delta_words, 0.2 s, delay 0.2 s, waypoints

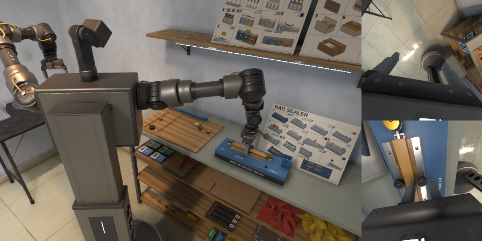R 355 780 979, 0 100 0, -52 0 -85, 31. L -755 506 1329, 0 100 0, 100 0 3, 110. Base. Camera 864, 0 52 86, 100 1 0

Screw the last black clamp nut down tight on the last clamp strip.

R right 1 tipaway 0 close 13 L right 0 B500500500
